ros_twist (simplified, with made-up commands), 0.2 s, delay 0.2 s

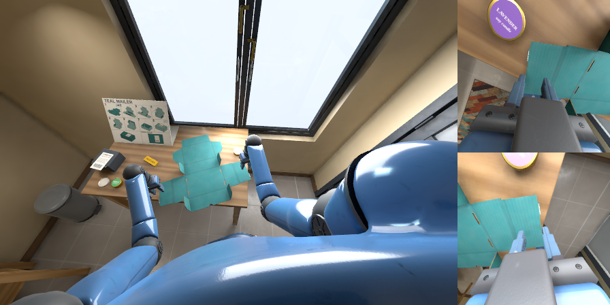R 509 -261 55, 0 9 -100, 0 -100 -9, 36. L 510 253 56, 0 -9 -100, 0 -100 9, 36. Base. Camera 98 -22 862, 54 -17 -82, -30 -95 0

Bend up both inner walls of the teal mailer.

right_twist: {linear: {x: -0.001, y: 0.003, z: -0.092}, angular: {x: 0.00, y: 0.00, z: 0.00}}
right_gripper: {position: 0.036}
left_twist: {linear: {x: -0.001, y: 0.001, z: -0.092}, angular: {x: 0.00, y: 0.00, z: 0.00}}
left_gripper: {position: 0.036}
cmd_vel: {linear: {x: 0.000, y: 0.000}, angular: {z: 0.00}}
